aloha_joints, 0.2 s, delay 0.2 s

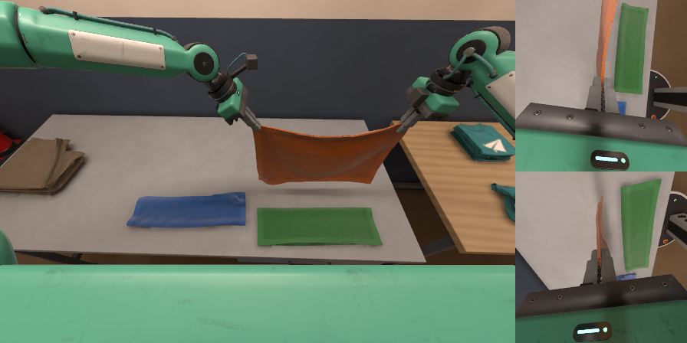R joints 63 65 -47 102 -91 105 123, 554 -415 1158, 0 14 -99, -100 0 0, 3. L joints 114 31 -117 106 127 -41 143, 553 4 1167, -1 -57 -82, -100 4 -2, 3. Torso joints 757. Base. Head 0 54. Camera 129 -2 1538, 58 0 -81, 0 -100 0
[1.985, 0.545, -2.038, 1.847, 2.210, -0.718, 2.488, 0.02, 1.092, 1.131, -0.816, 1.774, -1.590, 1.839, 2.151, 0.03, 0.757, 0.000, 0.000, 0.000, 0.000, 0.948]

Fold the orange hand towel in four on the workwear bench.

[1.982, 0.549, -2.042, 1.856, 2.205, -0.709, 2.491, 0.00, 1.082, 1.140, -0.816, 1.783, -1.589, 1.830, 2.148, 0.00, 0.757, 0.000, 0.000, 0.000, 0.000, 0.948]
